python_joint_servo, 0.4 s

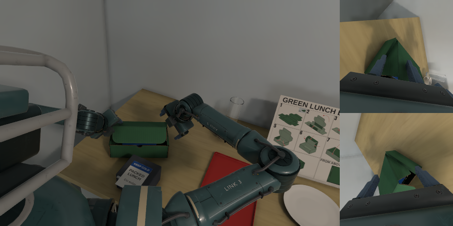R joints 112 66 -111 107 -91 55 -89, 535 -286 145, 50 24 -83, -62 -58 -54, 98. L joints 96 12 -101 100 -134 67 -43, 541 -66 118, 71 -22 -67, 33 -73 59, 54. Torso joints 375. Base. Camera -162 -225 719, 80 -6 -59, -1 -100 9
right.servo_j([1.960, 1.161, -1.931, 1.861, -1.582, 0.956, -1.549])
right.gripper.move(0.098)
left.servo_j([1.682, 0.208, -1.769, 1.739, -2.346, 1.176, -0.744])
left.gripper.move(0.054)
torso.move(0.375)
base.move(0.000, 0.000, 0.000)

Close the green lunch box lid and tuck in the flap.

right.servo_j([2.017, 1.027, -1.930, 1.712, -1.334, 1.241, -1.176])
left.servo_j([1.681, 0.208, -1.772, 1.737, -2.345, 1.176, -0.745])
left.gripper.move(0.053)
torso.move(0.376)
